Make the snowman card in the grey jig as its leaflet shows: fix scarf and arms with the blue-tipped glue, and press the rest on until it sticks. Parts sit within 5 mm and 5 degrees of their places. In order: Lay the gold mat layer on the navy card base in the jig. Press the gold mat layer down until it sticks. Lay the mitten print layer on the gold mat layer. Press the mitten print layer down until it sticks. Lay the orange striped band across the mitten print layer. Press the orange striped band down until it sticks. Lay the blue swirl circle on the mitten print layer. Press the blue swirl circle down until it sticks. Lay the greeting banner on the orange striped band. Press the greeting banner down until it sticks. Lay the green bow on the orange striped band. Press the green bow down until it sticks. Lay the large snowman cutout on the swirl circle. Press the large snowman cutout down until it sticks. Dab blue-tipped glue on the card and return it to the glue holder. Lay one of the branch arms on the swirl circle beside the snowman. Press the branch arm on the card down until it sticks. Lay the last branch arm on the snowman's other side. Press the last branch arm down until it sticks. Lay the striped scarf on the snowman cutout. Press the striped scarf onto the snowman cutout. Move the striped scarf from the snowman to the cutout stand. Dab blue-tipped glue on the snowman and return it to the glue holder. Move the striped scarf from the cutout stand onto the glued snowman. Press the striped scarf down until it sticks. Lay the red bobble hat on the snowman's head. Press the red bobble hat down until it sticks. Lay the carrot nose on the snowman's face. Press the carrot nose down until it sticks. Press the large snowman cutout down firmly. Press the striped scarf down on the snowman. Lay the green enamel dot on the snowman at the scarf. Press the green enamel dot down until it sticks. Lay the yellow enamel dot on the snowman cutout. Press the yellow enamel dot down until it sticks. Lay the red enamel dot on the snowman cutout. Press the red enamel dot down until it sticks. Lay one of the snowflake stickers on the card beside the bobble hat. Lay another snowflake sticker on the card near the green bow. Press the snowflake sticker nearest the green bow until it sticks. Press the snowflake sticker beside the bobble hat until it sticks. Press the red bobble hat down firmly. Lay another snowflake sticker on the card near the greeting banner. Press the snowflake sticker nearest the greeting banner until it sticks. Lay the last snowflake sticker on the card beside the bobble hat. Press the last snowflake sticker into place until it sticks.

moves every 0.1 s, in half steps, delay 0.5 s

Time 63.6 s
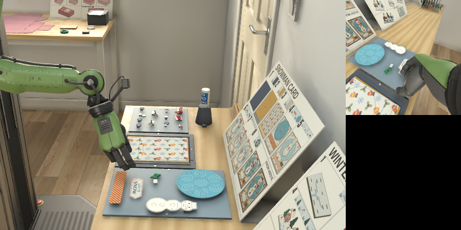C527 R474642475533590528516524404040t515519624i524576625m506572625r490540566e381580483

R460508433478468511500m500502501
R460508433479468512500
R460510433479468512500
R460510433482468513500
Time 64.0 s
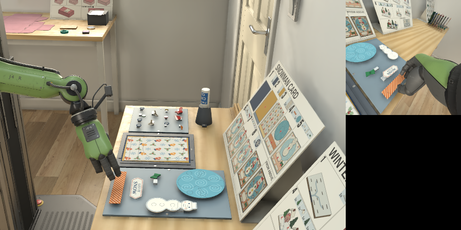C527 R464643460522596518536509407031t516524624i523571625m506569624r490540565e375571471

R464508443486470511500
R470506453487476510500
R483504471492486507500
R495500487497494502500
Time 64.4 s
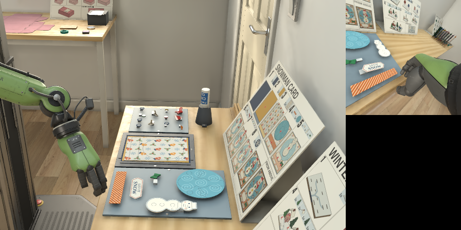C527 R456645446511599507556500417036t515521624i523573625m506573625r490540566e371562461

hold
R501500502
hold
B500500503
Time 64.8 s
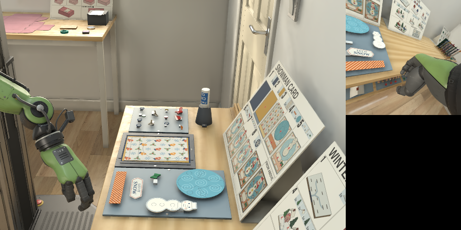C527 R448646434503600499571497430036t515521624i523573625m506573625r490540566e370554455

B499500509
B497500518
B495500527
B494500536
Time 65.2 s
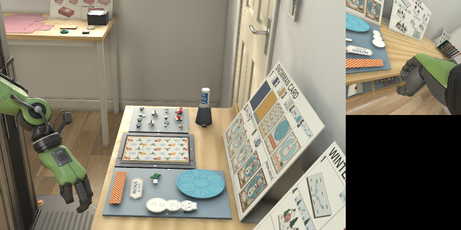C527 R448646434503600498572497431036t515521624i523573625m506573625r490540566e370554455

R501498502 B493500543
B492500550
B491500557
R501500502 B490499564
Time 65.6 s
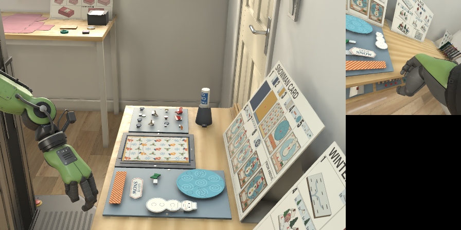C527 R452647436503600498575497433036t515521624i523573625m506573625r490540566e372554455

B489499569
B488499574
B488499577
B487499582
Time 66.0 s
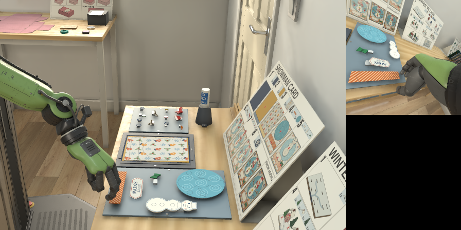C527 R464646447503600499582497443036t515521624i523573625m506573625r490540566e382554455

B487499585
R502500502 B486499587
B486499587
B486499588
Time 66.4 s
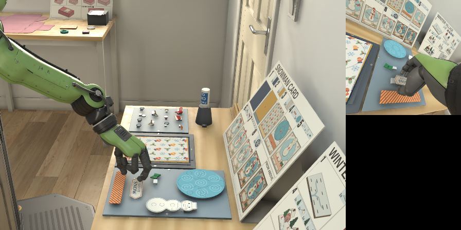C527 R481646466503600499592497461036t515521624i523573625m506573625r490540566e398554457

B486499588
B486499587
B487499584
B487499581
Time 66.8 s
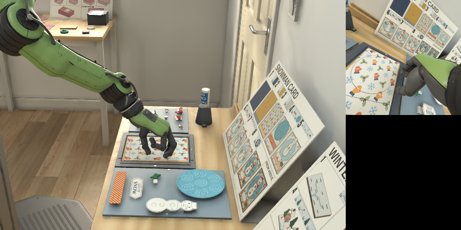C527 R495646494503600500599497485036t515521624i523573625m506573625r490540566e417554465

B488499578
B488499574
B489499568
R501500498 B490499562
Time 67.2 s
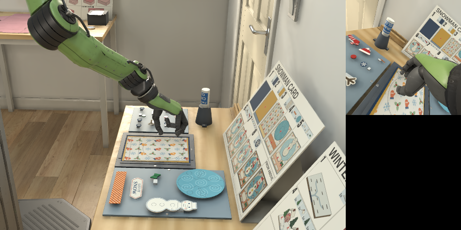C527 R503646525503600501599497509036t515521624i523573625m506573625r490540566e434554477

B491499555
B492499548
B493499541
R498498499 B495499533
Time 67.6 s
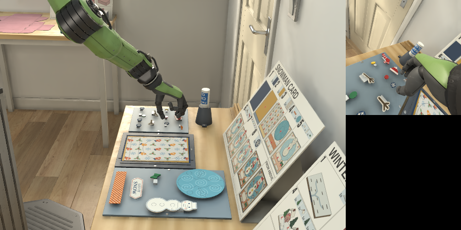C527 R503646553503600501595497531036t515521624i523573625m506573625r490540566e446554492

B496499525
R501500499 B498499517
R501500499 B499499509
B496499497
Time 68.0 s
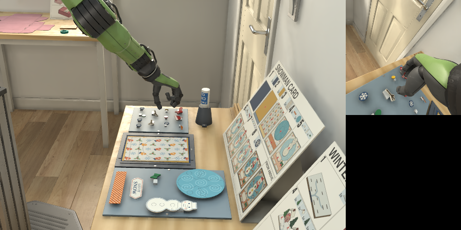C527 R499647571503600502589497545036t515521624i523573625m506573625r490540566e453554504

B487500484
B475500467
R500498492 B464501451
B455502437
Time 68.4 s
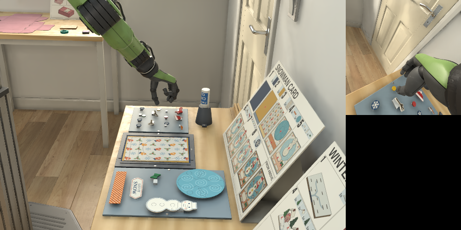C527 R497646579503600502586497551036t515521624i523573625m506573625r490540566e455554510

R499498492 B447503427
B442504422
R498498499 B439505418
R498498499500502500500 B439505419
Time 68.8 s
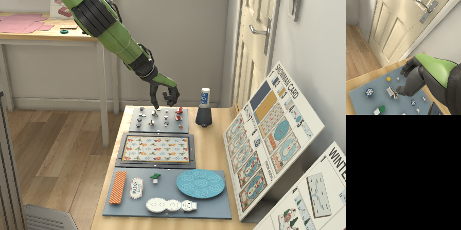C527 R496647567503600501588497547036t515521624i523573625m506573625r490540566e453554502

B442505424
B448504432
B455503442
R502500507 B465502456
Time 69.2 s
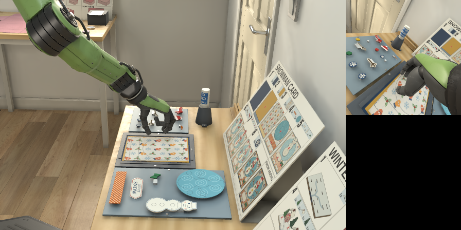C527 R491647516503600501596497528036t515521624i523573625m506573625r490540566e437553464

B476502470
R502500507 B489501486
R504500507498498500500
hold
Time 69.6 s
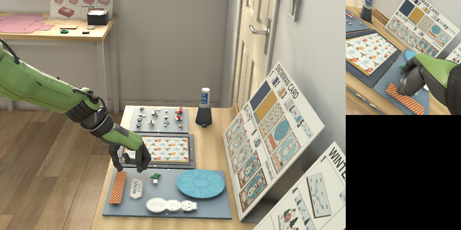C527 R474646466503600501600497507036t515521624i523573625m506573625r490540566e410553426

hold
hold
hold
hold
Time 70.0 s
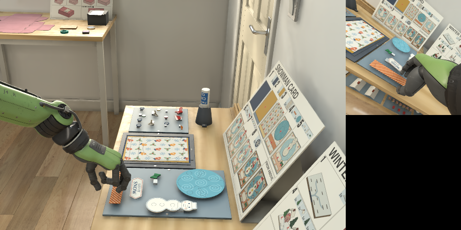C527 R465646449503600501600497499036t515521624i523573625m506573625r490540566e395554411

hold
hold
hold
hold
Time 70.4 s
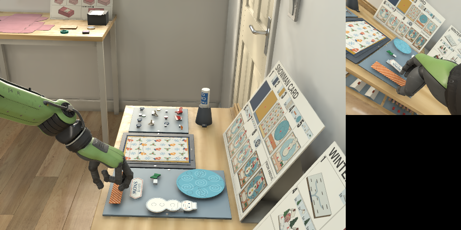C527 R466646450503600500600497501036t515521624i523573625m506573625r490540566e395554412

R505504515
R513510534500502498500
R517514543500504498500
R516516539
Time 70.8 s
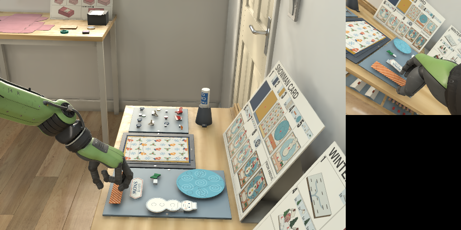C527 R466646451503600500600497501036t515521624i523573625m506573625r490540566e395554412

R509518525
R504520511
R501518502502500500500
R502514500
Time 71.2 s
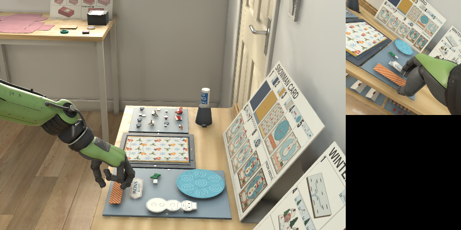C527 R468648455504600500600496500036t515521624i523573625m506573625r490540566e395557414

hold
hold
R500500500
hold
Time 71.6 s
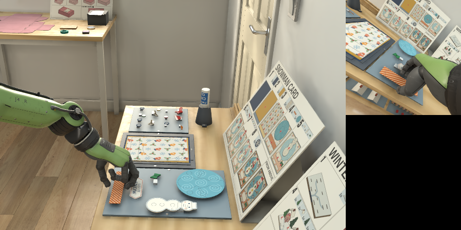C527 R469652459504600500600496499036t515521624i523573625m506573625r490540566e393564420

hold
hold
hold
hold
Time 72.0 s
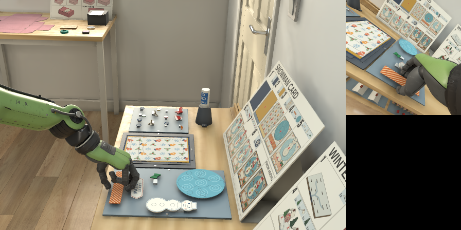C527 R469653459504600501600496499036t515521624i523573625m506572625r490540566e393565421

R500502500
hold
hold
hold
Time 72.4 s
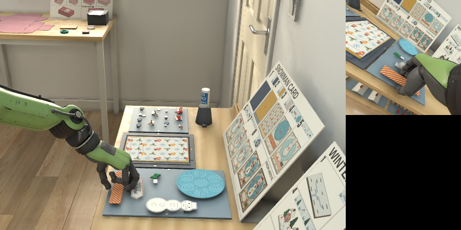C527 R469653459504600501600496499036t515521624i523573625m506572625r490540566e393565422

Rt500504500i500495500m500495500
hold
Ri500495500
Rt500499500
Rt500503500r500500499
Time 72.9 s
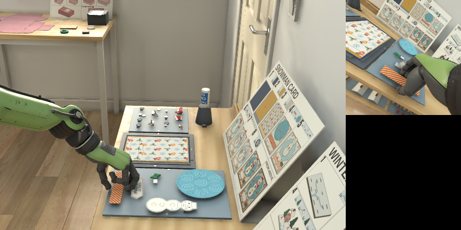C527 R469653459504600501600496499036t515521624i523573625m506572625r490540566e393565422

Rt500509499i500496499m500496499r500500497
R500500500t501512498i500495499m500495499
R500494500r500500497
R502488500t500512498i499495499m500495499r500500497
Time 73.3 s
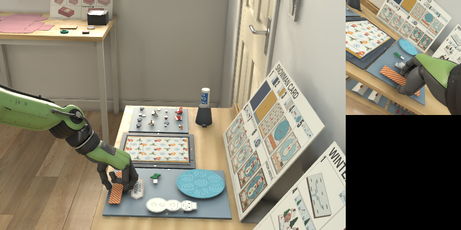C527 R469653459504600501600496499029t515524624i523568625m506567625r490540566e393565422

R504482501498500500500i499494499
R500480502m500494498r500500497
R500474502498502500500
R498474500t501511497r500501497
R500484500
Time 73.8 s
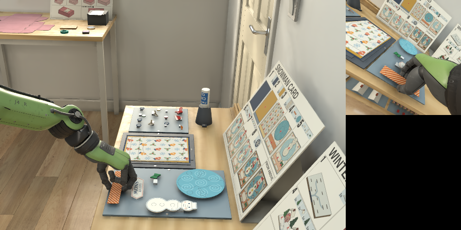C527 R469653459504600501600496499024t516526624i524565625m506565625r490540563e393565421

R500494500500500500500
Rr500501498
hold
R500500498500502500500
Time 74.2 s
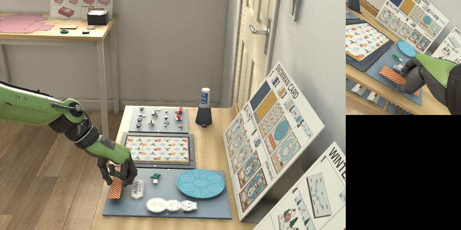C527 R469649459504600500600496498024t515526625i523565625m507565625r490540559e394562419

R506496485500512500500r500501499
R511494470500524500500
R514492458500532500500
R515492454500536498500
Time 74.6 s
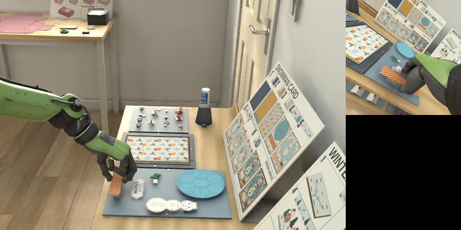C527 R469647459505600500600495498024t515526624i523565625m507565625r490541557e395561418

R518496451501540496500
R517500453501538496500
R513502460501532496500
R511502470500524498500
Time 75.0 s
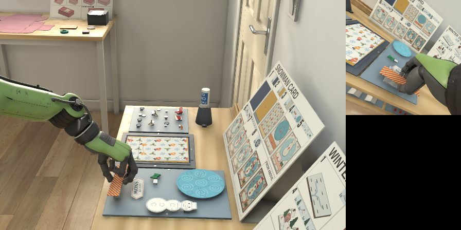C527 R470646456505600499599495489024t515526624i523565625m507565625r490543555e396560417

hold
R503500495500504500500
R500498500
R500498500
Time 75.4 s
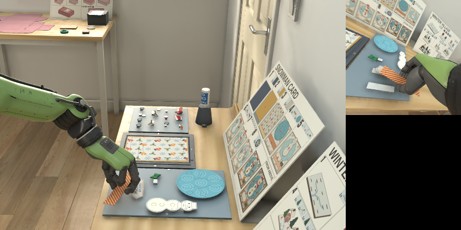C527 R474645446506600499593494463024t515526624i523565625m507565625r490543555e398559417

B500500502
Rt502511498m499494498 B498500510
B496500524
R500498502 B494500542
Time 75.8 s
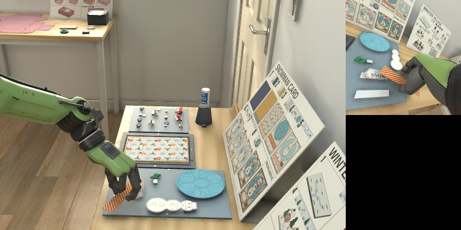C527 R475646442507600498588493453024t515526624i523565625m507565625r490543555e398559418

R501498504 B493500558
B491499568
B490499575
B489499580
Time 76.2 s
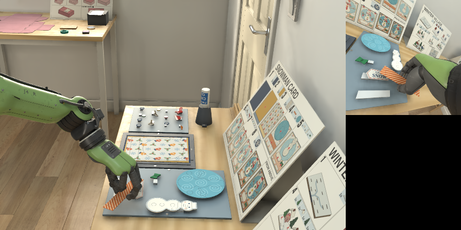C527 R476646444507600498589493455024t516526624i523565625m506565625r490543555e399559418

B489499581
R499500502t500510497m500496498 B489499577
B490499570
R500500500 B491500559
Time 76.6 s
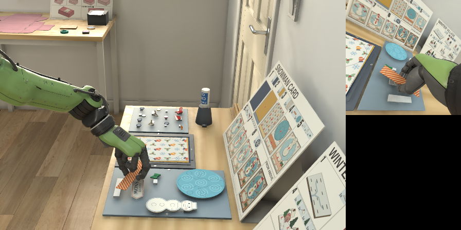C527 R480646466507600499595493469024t516526625i523565625m506564625r490543555e407559427

Rt500511497m500495498 B493500545
B495500529
R500500497 B497500514
R501500496
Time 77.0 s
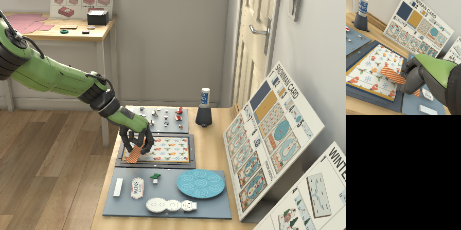C527 R479646496507600501599493490024t516526624i523565625m506565625r490543555e416560443

hold
hold
hold
hold
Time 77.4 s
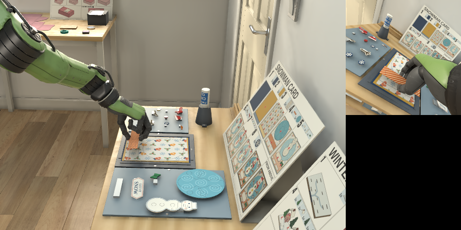C527 R476646512507600502600493501024t515526624i523565625m506565625r490543555e420560453

hold
hold
hold
hold
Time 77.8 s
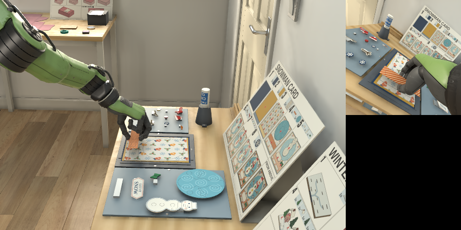C527 R476646511507600502600493501024t515526624i523565625m506565625r490543555e420559453

hold
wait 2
R501510496499502501500
R499520492497502503500
R500524494497502503500
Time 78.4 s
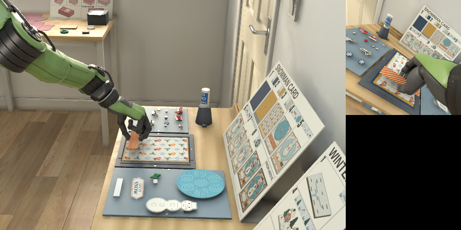C527 R476646511507600502600493501024t515526624i523565625m506565625r490543555e420559453

R501522499
R500518500499500501500
R500514500499500501500
hold
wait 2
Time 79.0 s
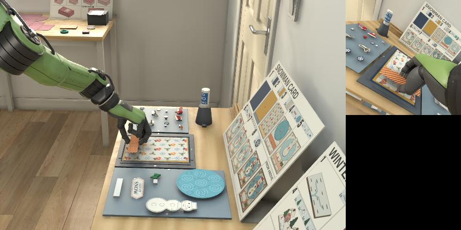C527 R476649510506600500600494500024t515526624i523565625m506565625r490543555e419562454

hold
hold
hold
hold
